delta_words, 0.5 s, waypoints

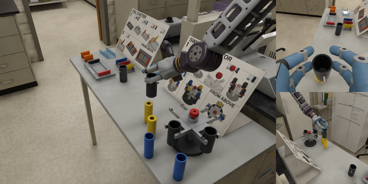R 50 434 731, -57 57 60, 72 0 69, 30, tips 18 -23 147, 18 23 147, -18 27 148, -18 -27 148. Base. Camera 680, 0 58 81, 100 0 0

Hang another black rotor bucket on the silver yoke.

R right 117 up 11 near 42 cw 12 open 1t500500501i500500501m500484495r500516495 B500500500
